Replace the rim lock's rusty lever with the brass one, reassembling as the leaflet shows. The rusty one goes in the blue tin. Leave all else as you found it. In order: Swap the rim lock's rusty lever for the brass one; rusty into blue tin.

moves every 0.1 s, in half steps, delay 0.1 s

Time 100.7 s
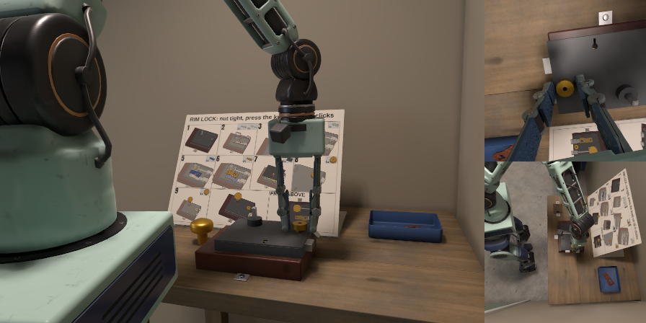C509 R520553416500600500400500509035e467419388

R500500500500396500500
R500500500500394500500
R500500500500394500500
R500500500500396502500
R500498500500394502500
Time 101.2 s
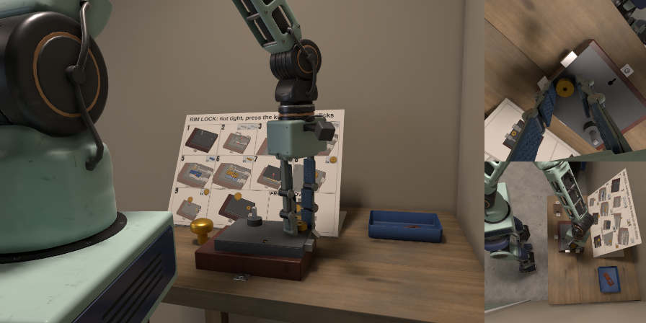C509 R520553416500600500438500421035e473417382

R500498500500396500500
R500500500500394500500
R500502500500394500500
R500500500500392500500
R500498500500394502500
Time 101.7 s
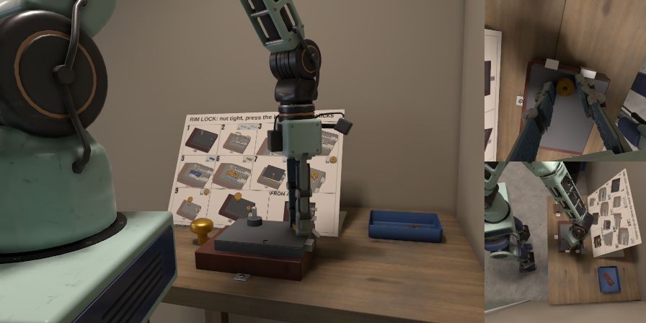C509 R520553416500600500533500406035e479416377

R500500500500394502500
R502500500500396500500
R500500500500394500500
R500500500500396500500
R500500500500394500500
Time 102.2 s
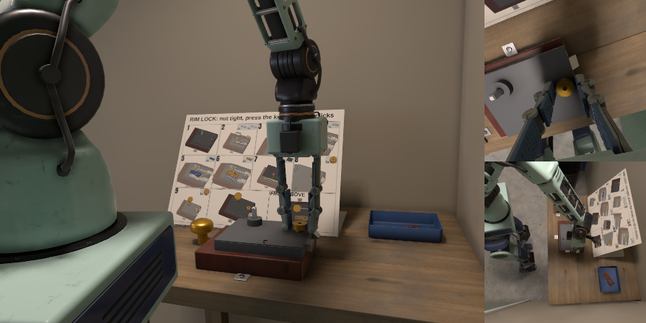C509 R520553416500600499598500478035e485417371

R498500500500396500500
R498500500500394500500
R500500500500394500500e532506472
R501500498500396502500
R501500498500396502500
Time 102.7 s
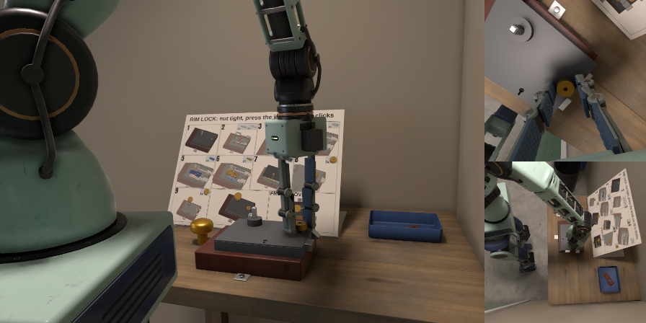C509 R520553416501600500571500570035e493418364

R500500500500394500500
R499500502500394500500
R500502500500396500500
R502500500500420500500
R500500500500460500500
